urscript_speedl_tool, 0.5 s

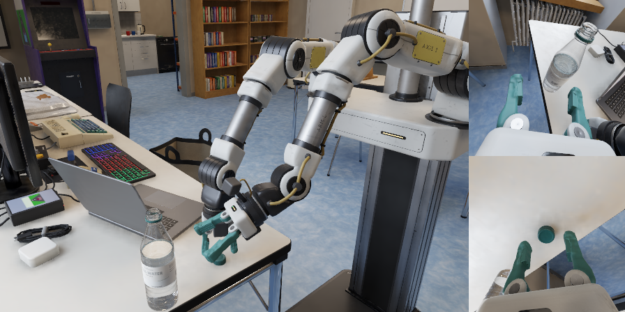R -40 504 669, 0 100 0, 99 0 15, 52. L -56 388 536, -83 49 -27, -31 0 95, 72. Camera 543, 0 38 93, 100 1 0

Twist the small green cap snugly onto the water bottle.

speedl(in_tool([0.000, -0.001, 0.037, 0.00, 0.00, 0.00]), a=5) # right
rq_move(71) # right
speedl(in_tool([0.001, 0.001, -0.001, 0.00, 0.00, 0.00]), a=5) # left
rq_move(0) # left
